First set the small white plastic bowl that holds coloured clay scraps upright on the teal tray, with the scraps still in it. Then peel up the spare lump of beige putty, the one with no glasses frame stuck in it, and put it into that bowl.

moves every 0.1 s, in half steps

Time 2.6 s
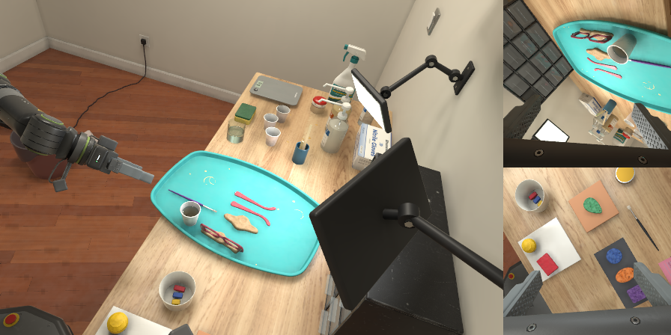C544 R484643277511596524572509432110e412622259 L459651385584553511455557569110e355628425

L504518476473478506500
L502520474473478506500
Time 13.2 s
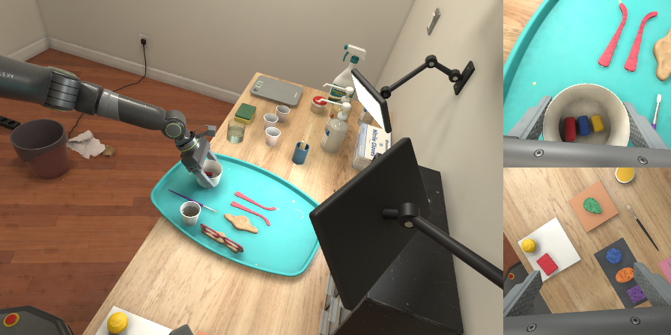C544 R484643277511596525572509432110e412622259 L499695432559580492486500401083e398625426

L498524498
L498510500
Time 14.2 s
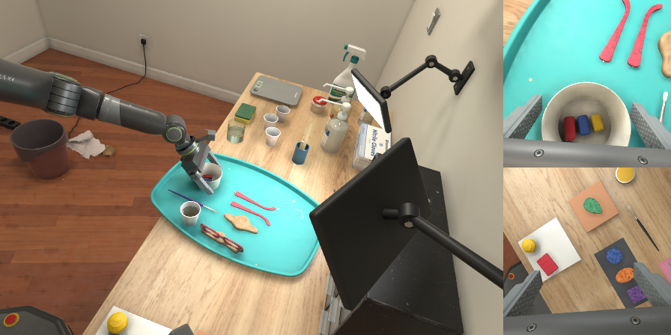C544 R484643277511596525572509432110e412622259 L499699432559581492487500401106e399627424

hold
L496492499
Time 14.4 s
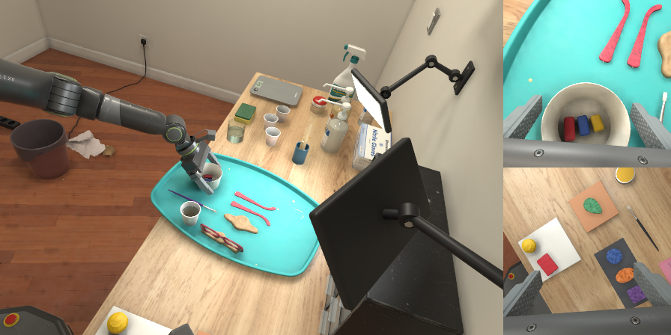C544 R484643277511596525573509432110e412622259 L499699432559580492487500401106e399627424

L494476501500502500500
L490456498500504500496
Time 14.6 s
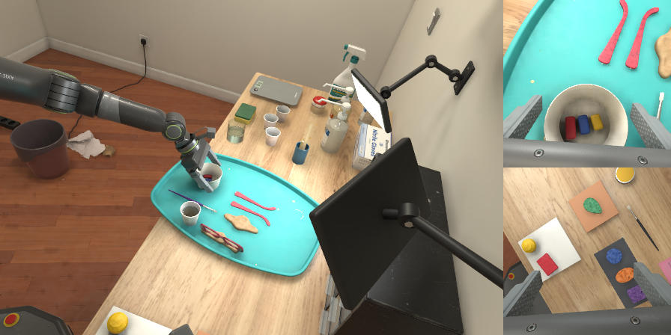C544 R484643277511596525572509432110e412622259 L499695432559580491486500401106e398626425

L487440492500508500500
L491434480500512500500
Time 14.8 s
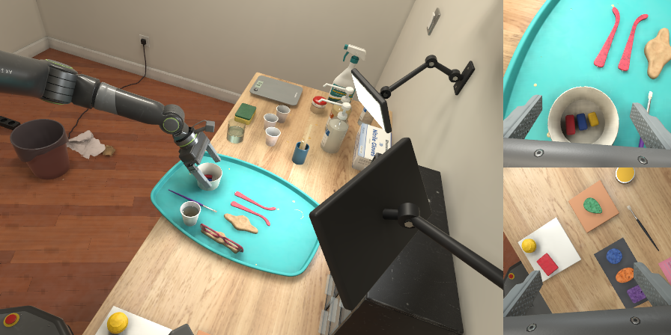C544 R484643277511596525572509432110e412622259 L498691432558581490483500401106e396622429

L509456455500516500500
L530484428500520500496
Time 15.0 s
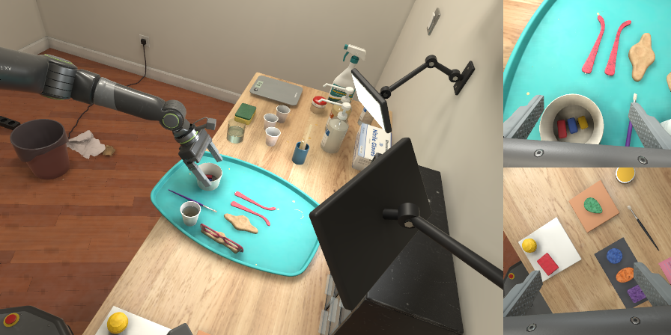C544 R484643277511596525572509432110e412622259 L499685425557581486476500403098e396620430

L540500415500522500500
L539506417500522500496
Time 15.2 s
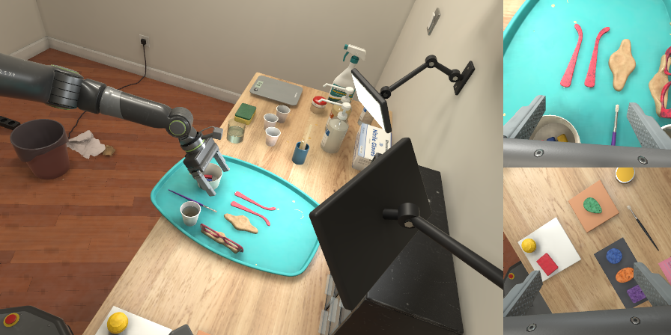C544 R484643277511596525572509432110e412622259 L503686418556581482469500405098e400624426

R496498499 L537508421500520500500
L534506424500518500496
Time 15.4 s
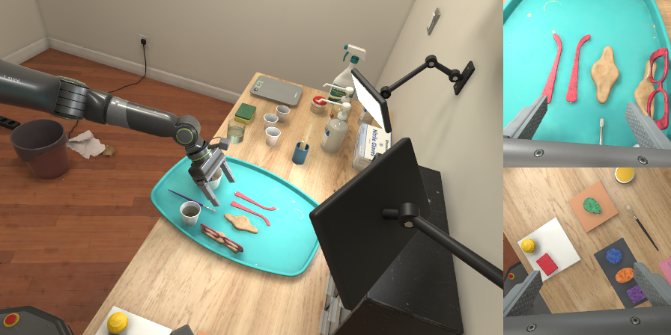C544 R484643277511596524572509432110e412622259 L508687409555581478462500408094e405627421

L526504439500514500500
L517502458500510500496
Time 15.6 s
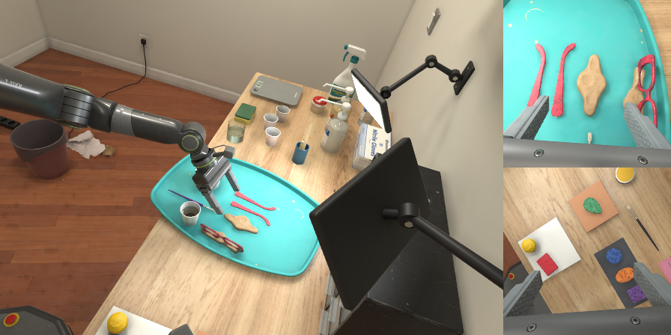C544 R484643277511596525572509432110e412622260 L511688401553581474456500410086e409630416

L505500479
L499498492500502498496
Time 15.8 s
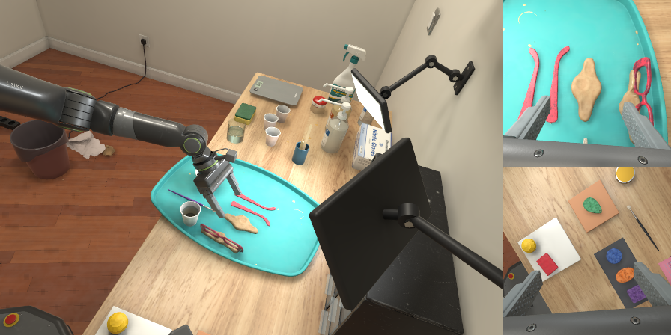C544 R484643277511596525572509432110e412622260 L512688400553581473455500411082e411630415

hold
L498496500500500500496
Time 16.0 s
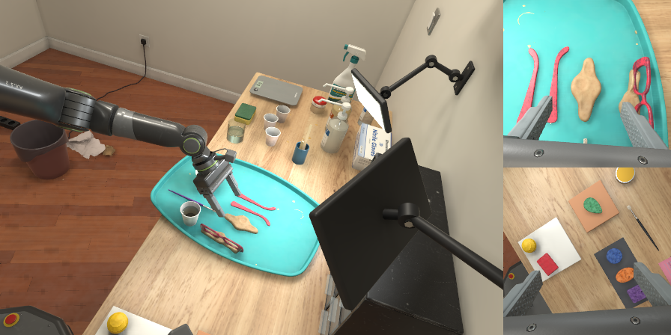C544 R484643277511596524572509432110e412622260 L512688400553581473454500411078e410631415

L498496500
L498498500500500500496
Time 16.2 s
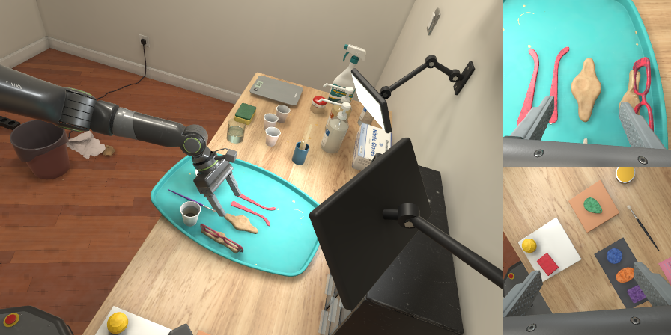C544 R484643277511596525572509432110e412622260 L512688400553581473454500411074e411630414

L496498499
L496496499500500500496
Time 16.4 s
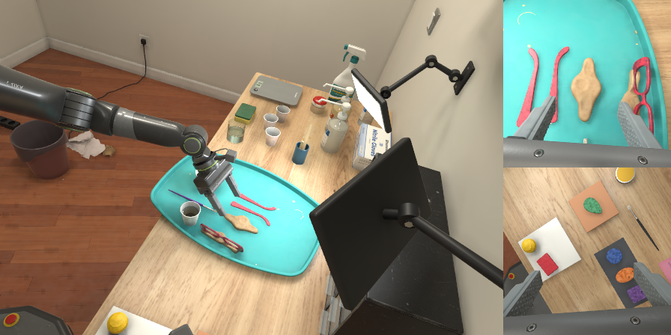C544 R484643277511596525572509432110e412622260 L512688400553581473454500411074e411631414

hold
L505504497500500500497
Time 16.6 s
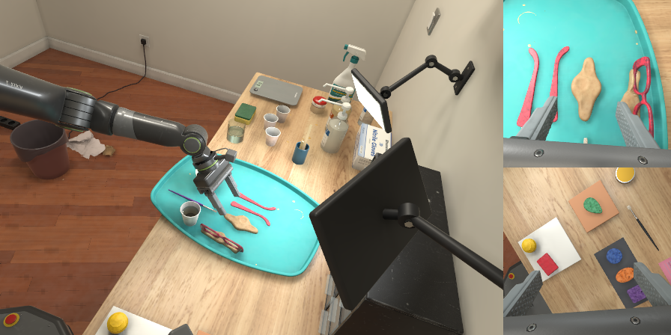C544 R484643277511596525572509432110e412622260 L512688400552581473454500411070e411630415

L520518489
L533532481
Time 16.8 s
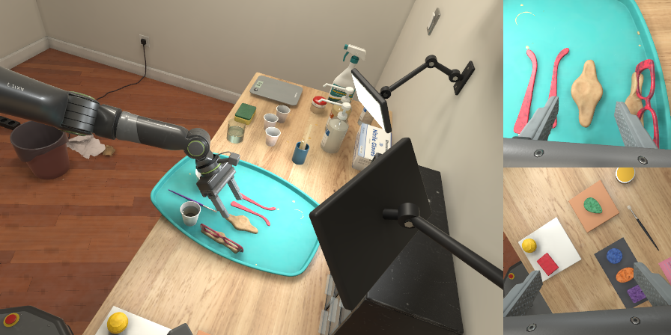C544 R484643277511596524572509432110e412622260 L515691399552581473454500411067e413631412

L538542480
L531544481
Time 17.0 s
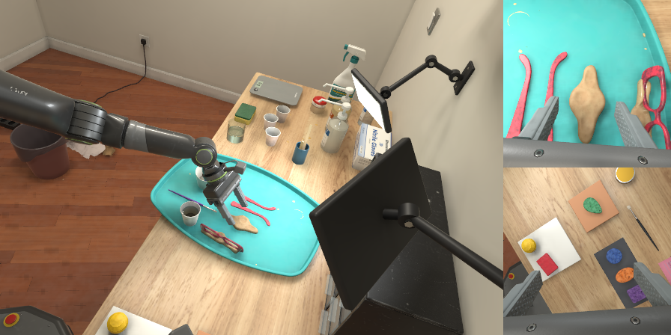C544 R484643277511596524572509432110e412622260 L520697397552581473454500411067e419632406

L518536487500500498500
L507524493
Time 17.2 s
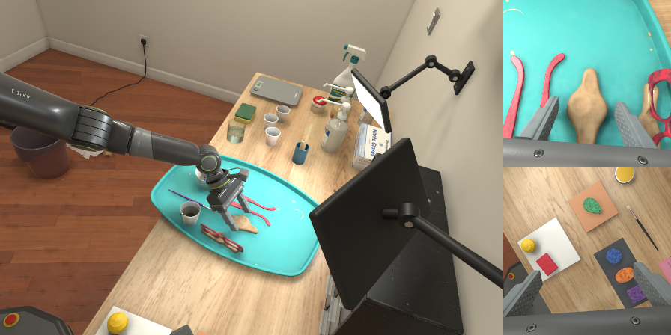C544 R484643277511596525572509432110e412622260 L522701395553580472454500411067e423632401

L500510498
hold
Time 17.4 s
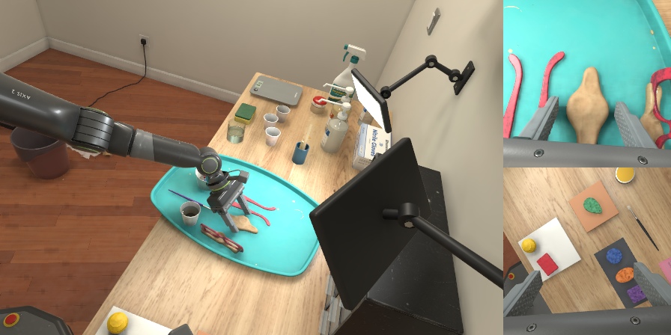C544 R484643277511596524572509432110e412622260 L522702396553580473454500411067e424632400

L496496497
L496496497500500500494
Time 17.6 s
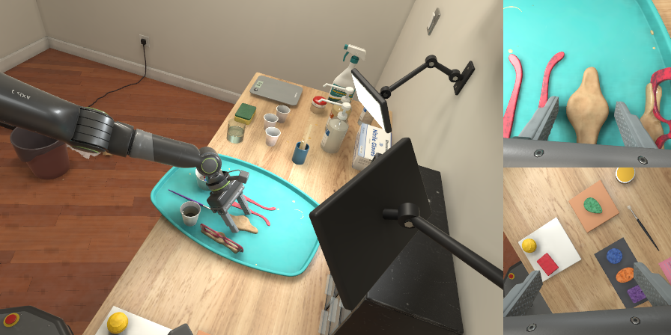C544 R484643277511596525572509432110e412622260 L522702395553580473454500411067e424632400

hold
hold
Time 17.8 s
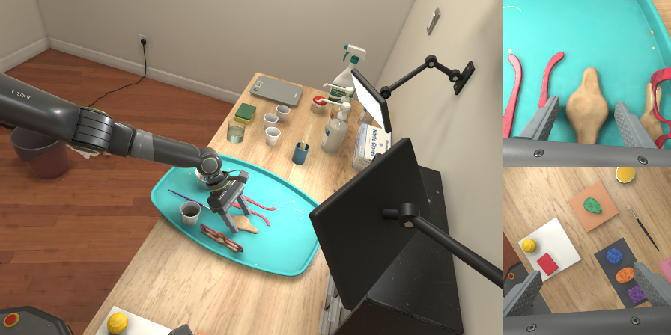C544 R484643277511596525572509432110e412622260 L522702395553580472454500411066e424632400

hold
L496496499500500500494
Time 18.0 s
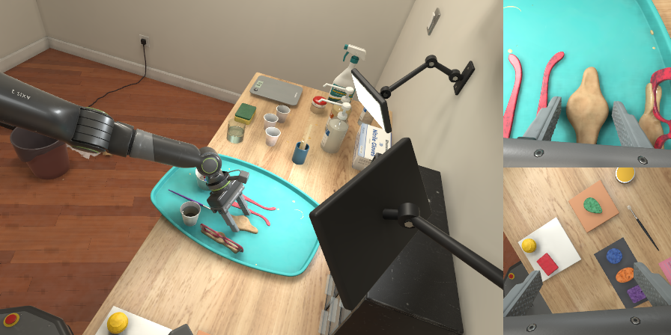C544 R484643277511596525572509432110e412622260 L522702395553580472454500411061e424632400

hold
L496496497500500500494
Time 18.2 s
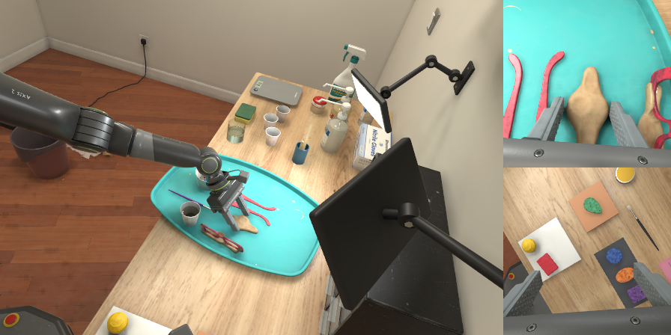C544 R484643277511596525572509432110e412622260 L522702395553580472454500411055e424632400

hold
L496496497500500500494
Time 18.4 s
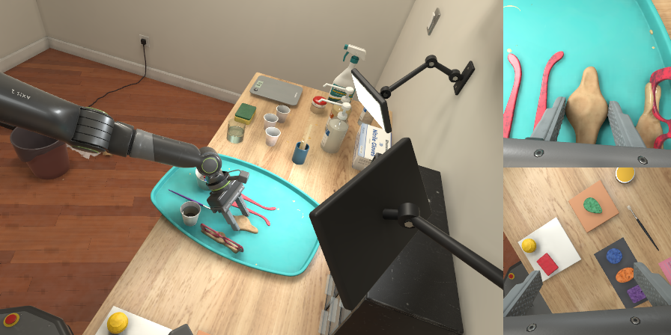C544 R484643277511596525572509432110e412622260 L522702395552581472454499411050e424632400

hold
L498494500502500502494
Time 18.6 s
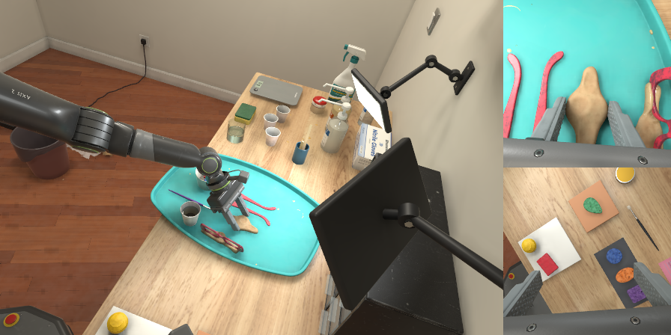C544 R484643277511596525572509432110e412622260 L522702395552581472454499411050e424632400

L498490500505500509500
L498484498509500518500
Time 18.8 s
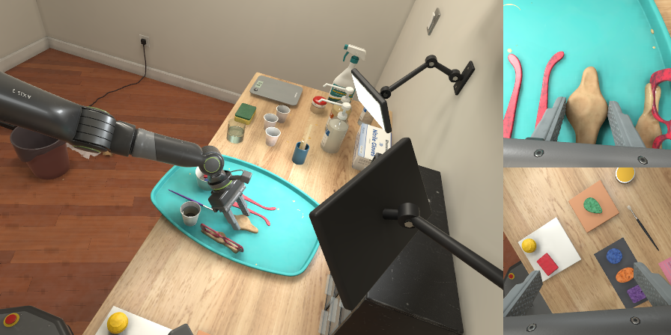C544 R484643277511596525572509432110e412622260 L522701395548584474454499411050e426632400

L499470496512500524500
L500452498516500527500
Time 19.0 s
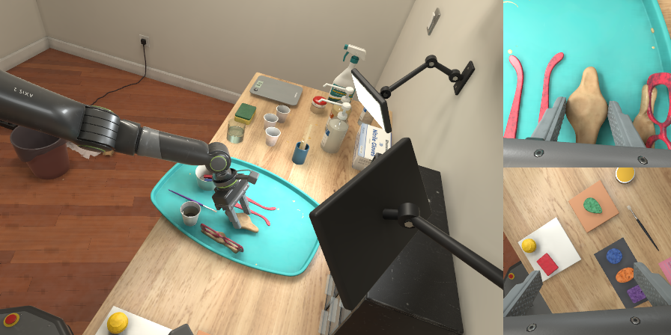C544 R484643277511596525572509432110e412622260 L522697395540589479454499411050e429630399

L500432502516500529500
L498422502516500529500
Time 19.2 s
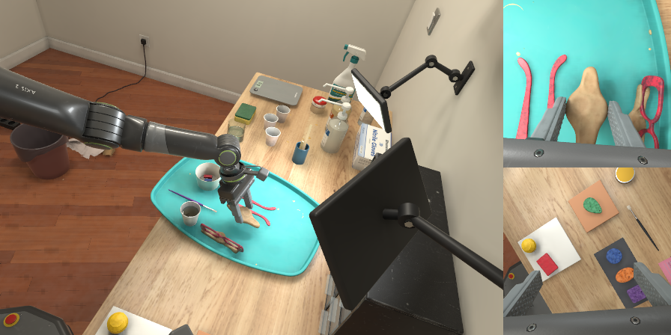C544 R484643277511596525572509432110e412622260 L523692395532593483454500411050e433626398

L498426500512500524500
L496446499509500520500
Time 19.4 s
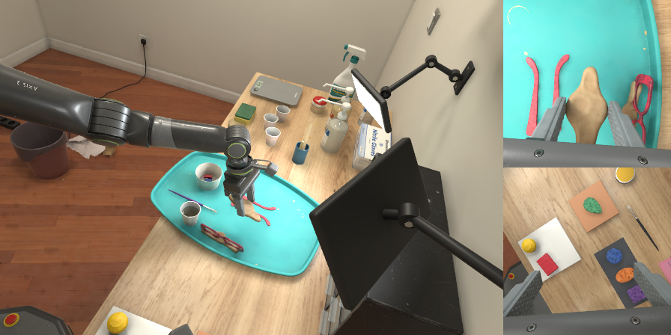C544 R484643277511596525572509432110e412622260 L523683396522597489455500411050e437623397

L496472499
L496490499
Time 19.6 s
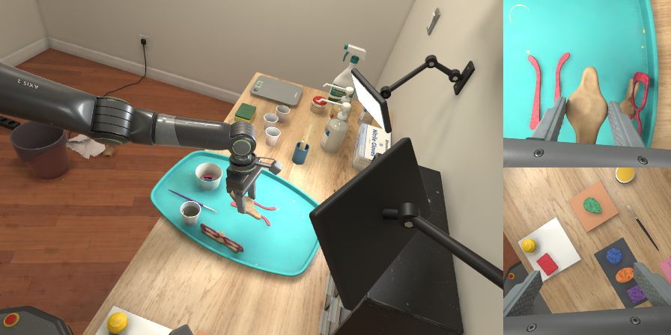C544 R484643277511596525572509432110e412622260 L523681396519598490454499411050e439621396

hold
hold
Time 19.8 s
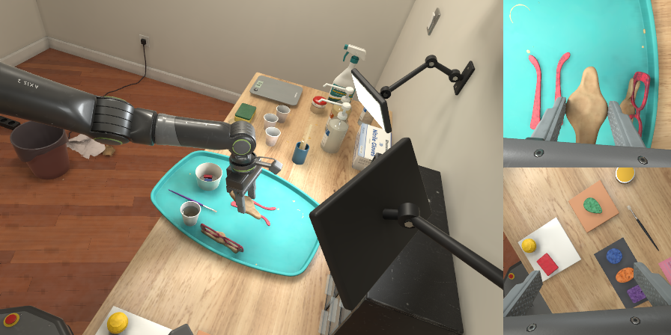C544 R484643277511596524572509432110e412622260 L523681396519598490454499411050e439621396

hold
hold
L497496495
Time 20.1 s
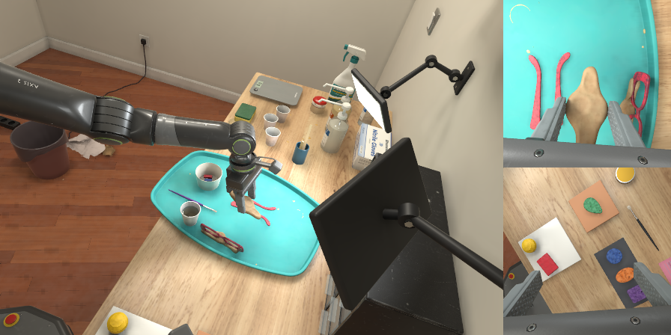C544 R484643277511596525572509432110e412622260 L523681396519598490454499411050e439621396

hold
hold
hold
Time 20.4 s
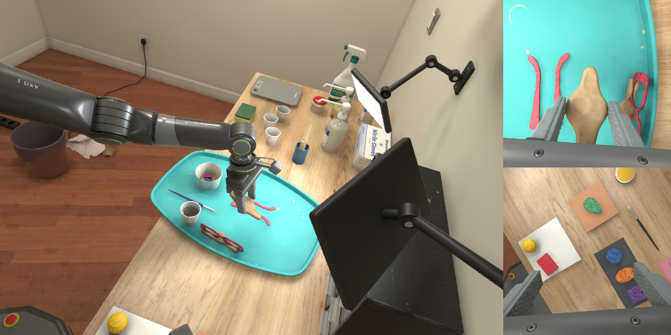C544 R484643277511596525572509432110e412622260 L523681396519598490454499411050e439621396

L476494523503500505500
L456492548506500511500
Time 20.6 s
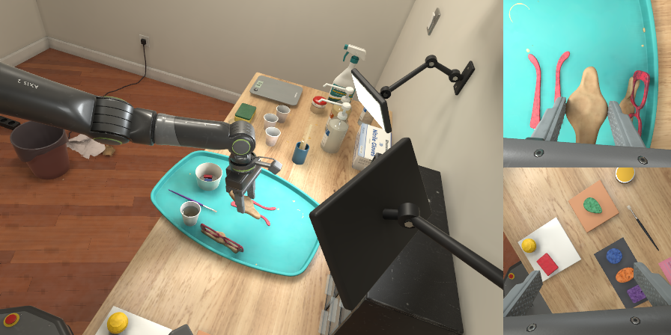C544 R484643277511596525572509432110e412622260 L522681396519598490454499411050e438621398

L441490566508500515500
L433488577509500518500
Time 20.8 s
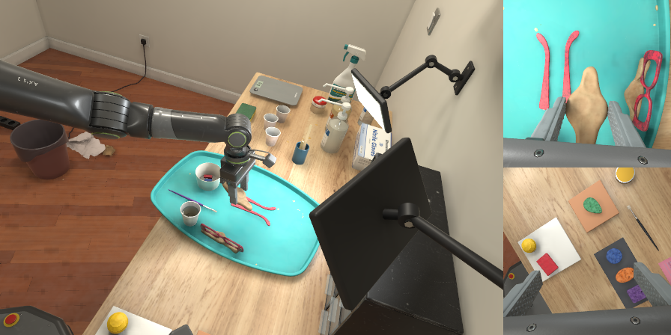C544 R484643277511596525572509432110e412622260 L515680405512599494454500411050e435620402

L431488580509500518500
L431488580511500520500
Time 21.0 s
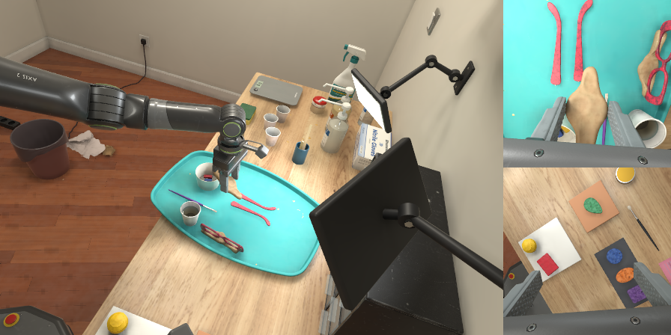C544 R484643277511596525572509432110e412622260 L508679414505600497455500411050e431619408

L431488578511500520500
L433488577509500518500
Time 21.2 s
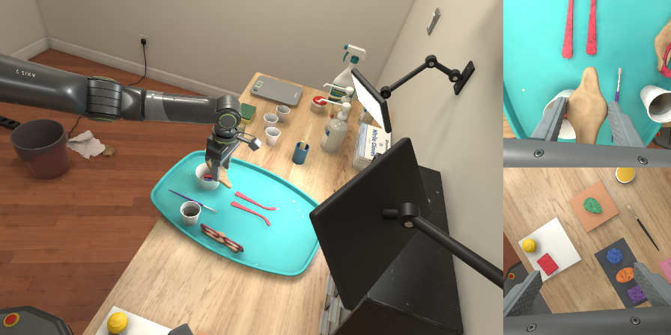C544 R484643277511596525572509432110e412622260 L501678423498600501454500411050e429618412

L443490566508500515500
L456492550506500511500
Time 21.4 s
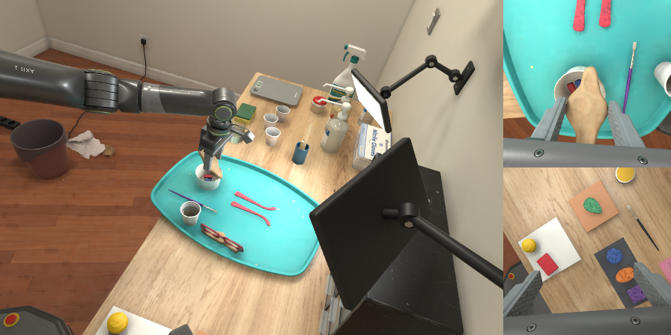C544 R484643277511596525572509432110e412622260 L494677430492600504454500411050e426616416

L476494525505500507500
L489496506
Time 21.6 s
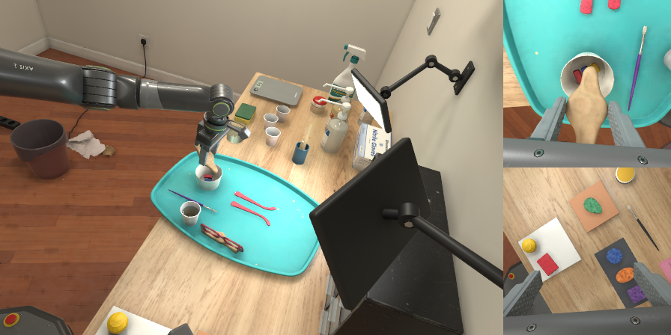C544 R484643277511596525572509432110e412622260 L492677434489599506454500411050e425615417

L496496497
hold
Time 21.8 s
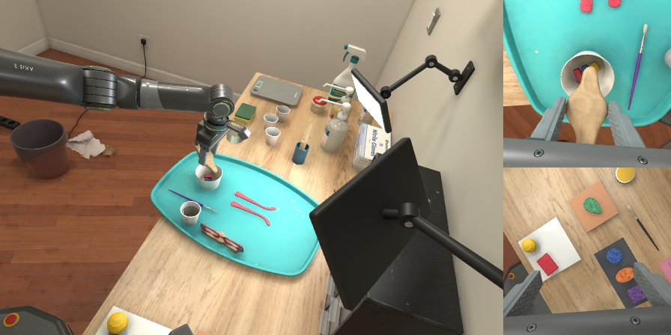C544 R484643277511596525572509432110e412622260 L492677434488599506454500411050e425616417

L498500498
L500518498502500502500
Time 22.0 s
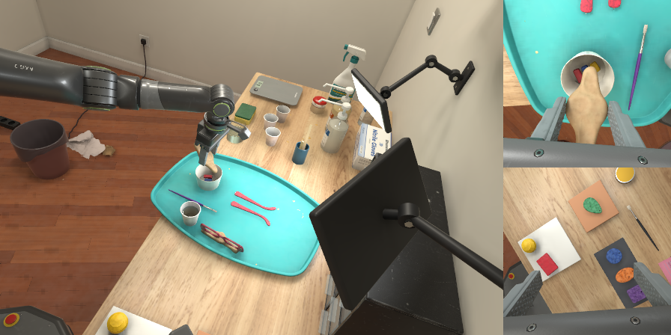C544 R484643277511596525572509432110e412622260 L492677434488599506454500411050e425616417

L501536496503500507500
L503544496505500507500
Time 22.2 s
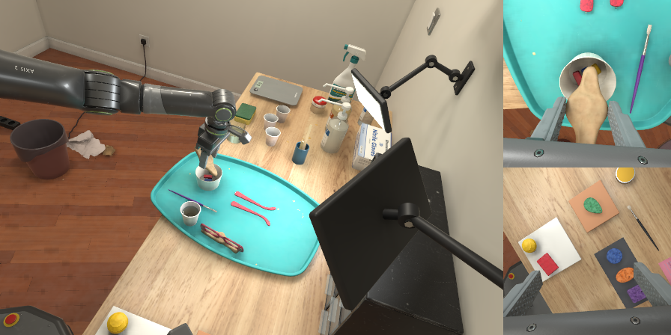C544 R484643277511596524572509432110e412622260 L492681434486599507454500411050e428617414

L503542496505502507500
L499532496
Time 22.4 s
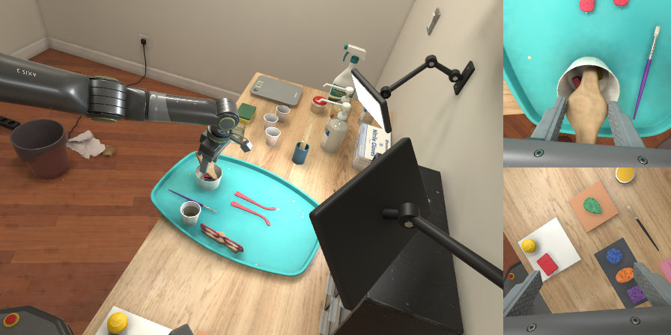C544 R484643277511596524572509432110e412622260 L493687434483598508454500411050e432617409

L497522495502500500500
L496510497
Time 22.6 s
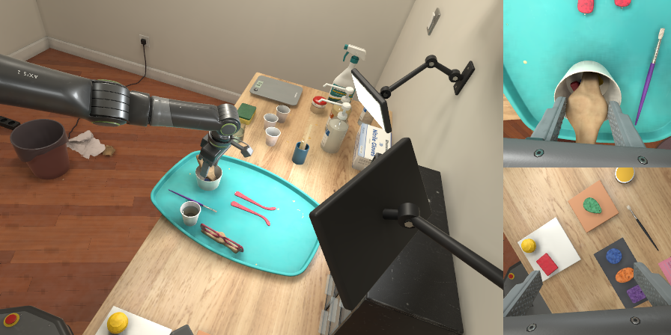C544 R484643277511596525572509432110e412622260 L493690433482598509454500411050e434617407

hold
hold
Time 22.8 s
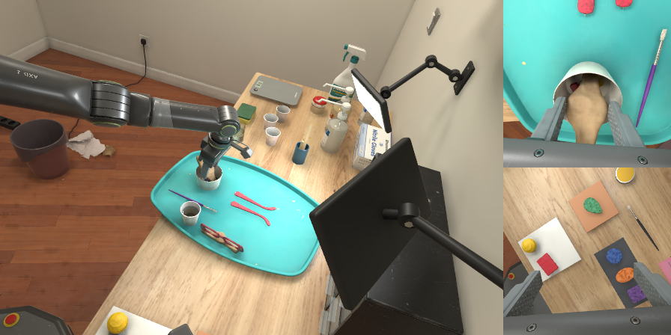C544 R484643277511596524572509432110e412622260 L493690433483598509454500411050e434617406

hold
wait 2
L494494499
